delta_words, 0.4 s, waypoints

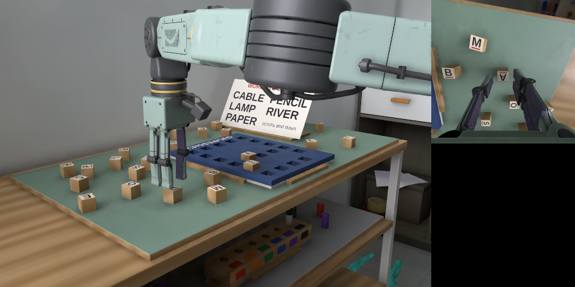R -83 268 767, 0 100 0, -59 0 -81, 40. Base. Camera 335, 0 27 96, 100 1 0

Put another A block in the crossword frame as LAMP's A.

R down 21 tipaway 0 close 24
